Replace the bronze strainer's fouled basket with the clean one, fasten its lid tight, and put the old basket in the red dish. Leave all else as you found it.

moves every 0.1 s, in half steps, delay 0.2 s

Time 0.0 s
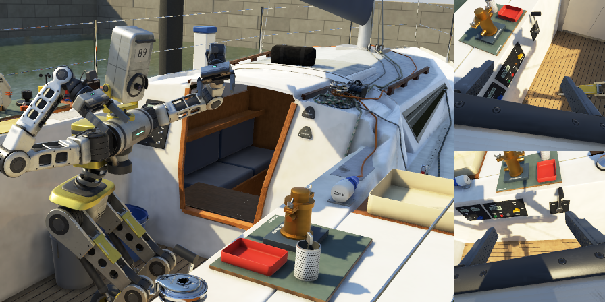C516 R422600649578557473466503406110e346626635 L493589739501561421406527520110e487609831

hold
R500496500 L500496500
R500486500e500486500 L500488500e500486500
R500474500e500474500 L500474500e500474500
R500464500e500464500 L500462500e500464500
R500454500e501454498 L500454500e499456497
R500450500e503450499 L500450500e501454496
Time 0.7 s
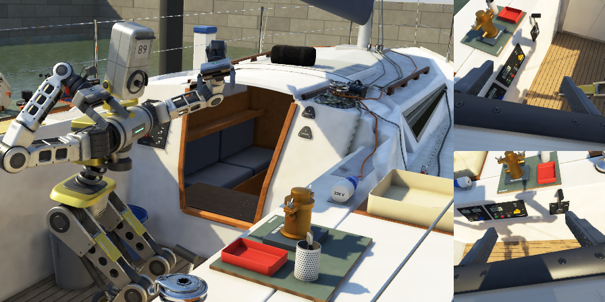C516 R422595649578557473466503406110e346621635 L493584739501561421406527520110e487604831

R500456500e500456500 L500456500e501458498
R500458500e500458500 L500458500e500458500
R500458500e500458500 L500458500e500458500
R500458500e500458500 L500458500e500458500
R500458500e500458500 L500460500e500458500
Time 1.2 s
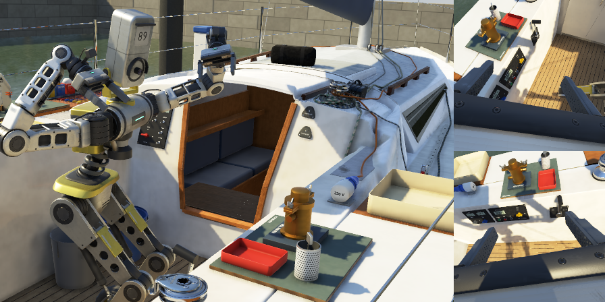C516 R422582649578557473466503406110e346608635 L492571739501561421406527520110e487591830

R500460500e500460500 L500462500e499460502
R500464500e500464500 L500464500e499462502
R500464500e500464500 L500464500e500464500
R500462500e500462500 L500462500e501462498
R500462500e500462500 L500462500e500462500
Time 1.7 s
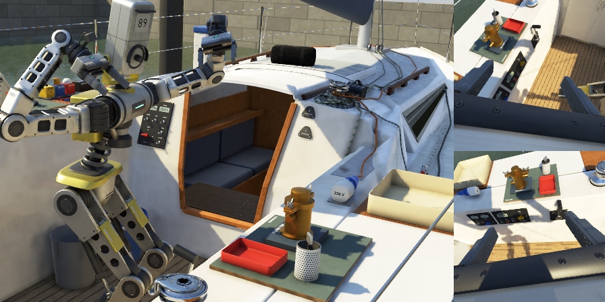C516 R422571649578557473466503406110e346597635 L492560739501561421406527520110e487580830

R500464500e500464500 L500464500e500462500
R500464500e500464500 L500464500e500464500
R500470500e499468502 L500470500e501466503
R500480500e497480501 L500480500e501476506
Le499490504
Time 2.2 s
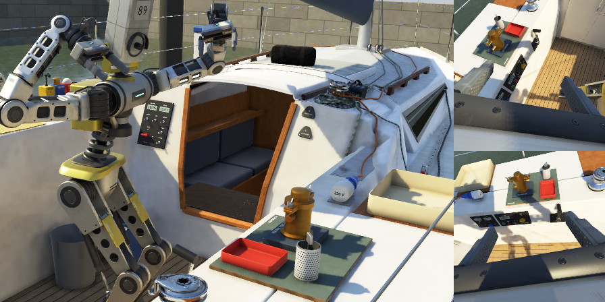C516 R422561649578557474466503406110e346588635 L492551739500561421406527520110e487570831

hold
R500500500
hold
hold
B500500499
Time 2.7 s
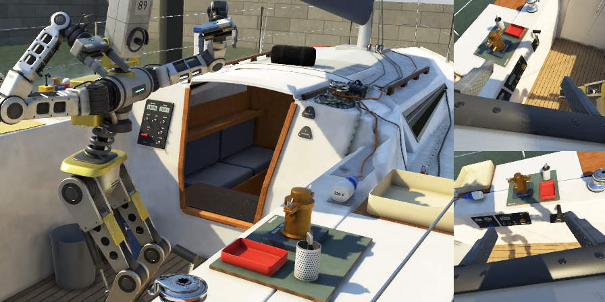C516 R422560649578557473466503406110e346587635 L492550739501561421406527520110e487569831

B500500493
B500500483
B500500471
L499500497 B500500461
B500500452
R498500499 B500500444
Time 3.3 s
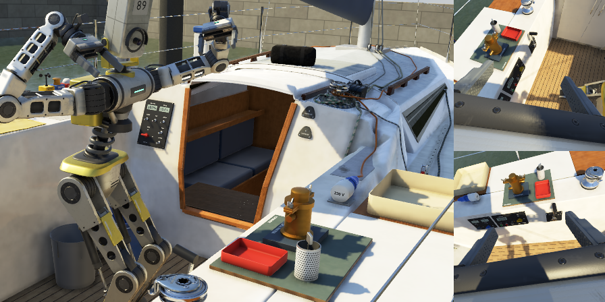C516 R414560648575557467458503409110e337587640 L491550731494561421408527528110e494569823

B500500436
B500500430
B500500426
B500500424
B500500422
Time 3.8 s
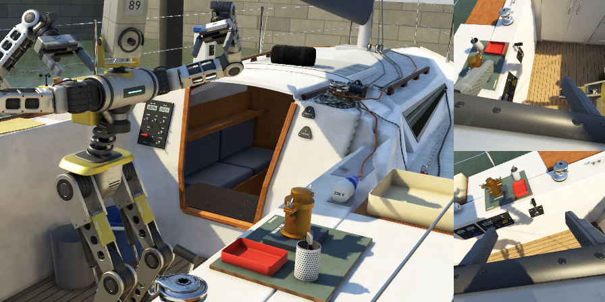C516 R388560646565557450437503422110e312587658 L484550708475561425418527550110e509569797

R499500502 B500500422
B500500424
B500500428
B500500433
B500500439
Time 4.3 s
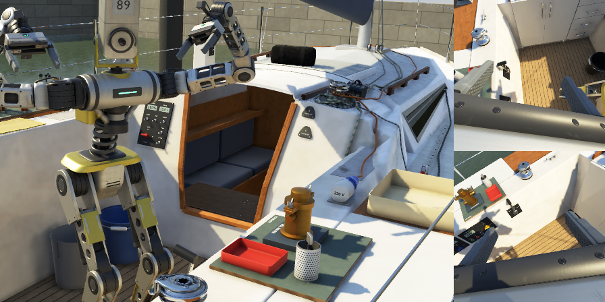C516 R358560654548557433417503444110e289587687 L468550685454561436436527572110e518569762

R501500498 B500500446
B500500455
B500500465
B500500475
B500500486
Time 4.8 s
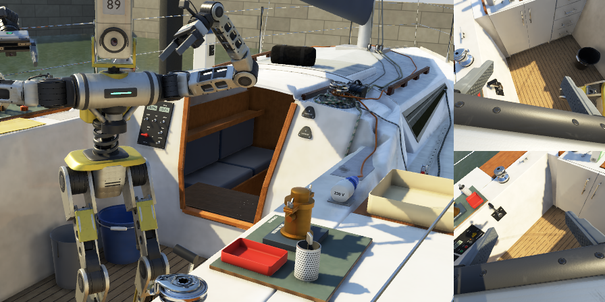C516 R341560663534557425408503461110e279587708 L455550672443561446450527583110e519569739

R503500499 L502500501 B502500495
B511500500
B524500501
B538500500
B549500500
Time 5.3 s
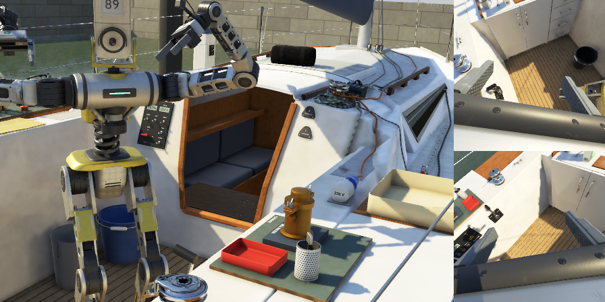C516 R341560660532557424407503463110e281587707 L455549667441561447452527584110e521569732

B556500500
B559500500
B558500499
B554500499
B545500500
